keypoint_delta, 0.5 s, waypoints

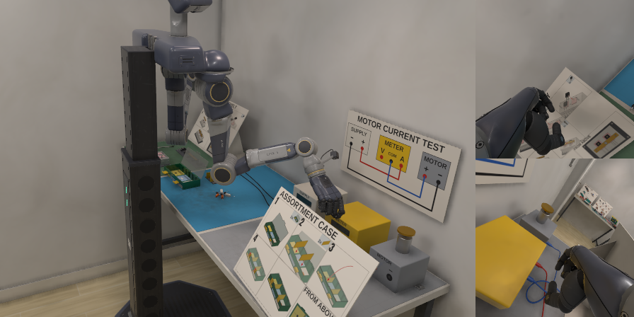R 331 673 1232, 6 100 0, 51 -3 -86, 13, tips 17 27 107, 17 67 108, 6 43 74, -10 40 66, -22 39 60. L -84 549 2072, 15 94 31, -89 26 -37, 12, tips 17 -28 106, 17 -66 108, 6 -43 74, -10 -41 66, -22 -39 59. Base. Camera 811, 2 36 93, 100 -4 0

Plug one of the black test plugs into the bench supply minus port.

R447414599546496478560484508t500499500i500500500m500500500r500500500l501500500 L499500500497501499505499502t500501501i500499500m500500500r500500500l500499499 B500500500
